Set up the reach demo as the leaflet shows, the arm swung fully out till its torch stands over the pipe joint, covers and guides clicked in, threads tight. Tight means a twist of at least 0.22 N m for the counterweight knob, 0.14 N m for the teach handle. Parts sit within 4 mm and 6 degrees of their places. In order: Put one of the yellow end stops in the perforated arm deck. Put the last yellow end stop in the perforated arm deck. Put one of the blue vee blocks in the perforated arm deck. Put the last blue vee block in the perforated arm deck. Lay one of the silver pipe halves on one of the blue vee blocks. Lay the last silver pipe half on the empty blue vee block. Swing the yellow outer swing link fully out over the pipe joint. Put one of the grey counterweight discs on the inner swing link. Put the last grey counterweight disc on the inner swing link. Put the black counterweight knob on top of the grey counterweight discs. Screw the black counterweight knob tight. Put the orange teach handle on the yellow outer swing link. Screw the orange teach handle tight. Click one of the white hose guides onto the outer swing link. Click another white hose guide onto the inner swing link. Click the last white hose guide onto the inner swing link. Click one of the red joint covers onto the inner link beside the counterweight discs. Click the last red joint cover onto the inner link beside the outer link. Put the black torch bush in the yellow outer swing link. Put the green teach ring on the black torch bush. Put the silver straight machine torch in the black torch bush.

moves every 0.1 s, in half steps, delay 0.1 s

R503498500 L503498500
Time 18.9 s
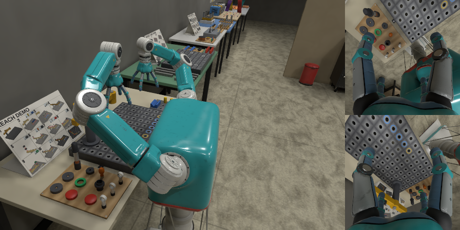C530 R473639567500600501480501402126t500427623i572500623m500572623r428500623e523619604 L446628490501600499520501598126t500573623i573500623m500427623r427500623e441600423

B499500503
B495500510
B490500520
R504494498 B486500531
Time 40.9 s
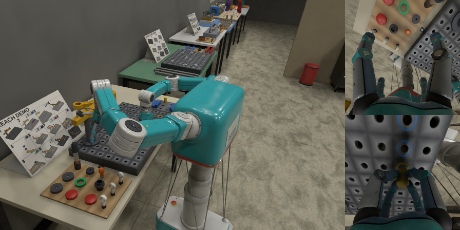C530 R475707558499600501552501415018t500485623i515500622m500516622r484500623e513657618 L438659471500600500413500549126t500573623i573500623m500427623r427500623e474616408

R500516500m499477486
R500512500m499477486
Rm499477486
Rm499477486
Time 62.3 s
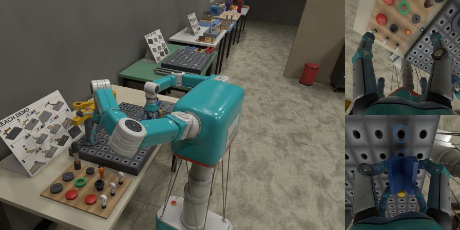C530 R482702575501600499545499411070t500458623i542500623m500542623r458500623e521656634 L438659471500600500413500549126t500573623i573500623m500427623r427500623e474615408

Ri467502489r533502489
R501496498i467502489r533502489
R500510500502500501500i467502489r533502489
R498524503i467502489r533502489
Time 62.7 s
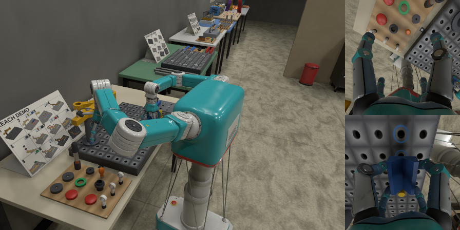C530 R482702575500600499545499411070t500458623i542500623m500542623r458500623e521656634 L438659471500600500413500549126t500573623i573500623m500427623r427500623e474615408

R499528502i467502489r533502489
R500522500i467502489r533502489
R501510498i467502489r533502489
Ri467502489r533502489
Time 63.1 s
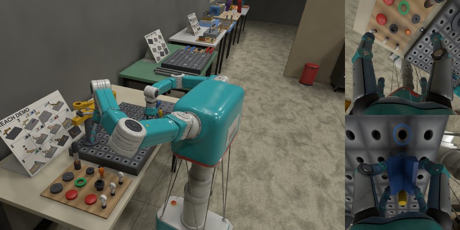C530 R481709575500600500545500411070t500458623i542500623m500542623r458500623e522659634 L438659471500600500413500549126t500573623i573500623m500427623r427500623e474615408

Ri467503489r533502489
Ri467503489r533503489
R502496501i467503489r533503489
R501504498i467503489r533503489
R500512497i467503489r533503489
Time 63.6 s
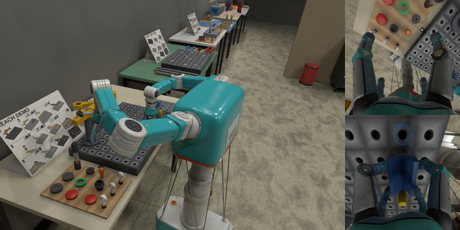C530 R482709576500600500545500411070t500458623i542500623m500542623r458500623e522659634 L438659471500600500413500549126t500573623i573500623m500427623r427500623e474615408

R500514497i467503489r533503489
R501510498i467503489r533503489
R501504498i467503489m500467489r533503489
Ri467503489m500466489r533503489
